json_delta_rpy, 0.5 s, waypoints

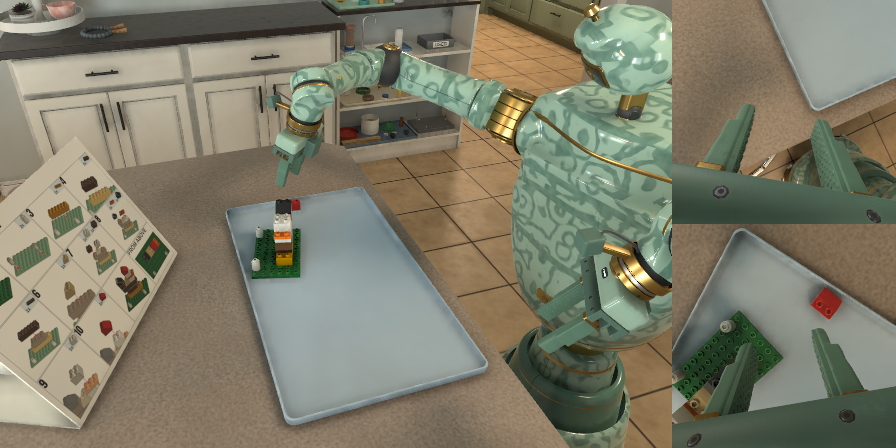R 520 -432 131, 17 -26 -95, -83 -56 1, 48. L 427 195 187, 40 -41 -82, -71 -71 0, 50. Base. Camera 923 513 707, -40 -72 -57, -88 48 0

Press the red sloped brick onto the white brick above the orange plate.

{"right": {"position": {"x": -18.9, "y": -36.8, "z": -29.9}, "rotation": {"roll": 3.0, "pitch": 2.1, "yaw": -34.3}}, "left": {"position": {"x": -0.2, "y": -0.1, "z": 0.1}}, "base": {"forward": 0.0, "left": -0.1, "turn_left": 0.0}}
